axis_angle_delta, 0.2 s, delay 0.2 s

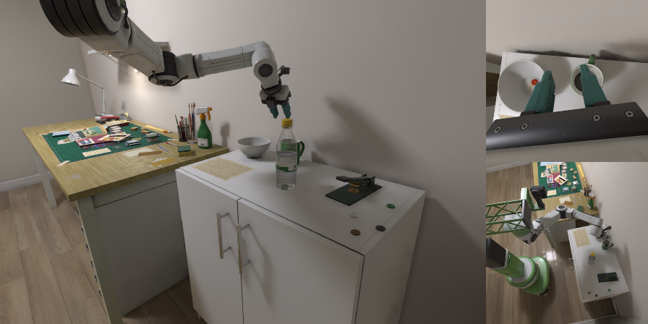R 942 69 192, 57 20 -80, 33 -94 0, 40. Camera 208 -642 370, 57 75 -34, 79 -62 -4

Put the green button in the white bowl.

position: 0.6 -10.2 -0.4; rotation: 0.33 -0.94 0.00 6.4
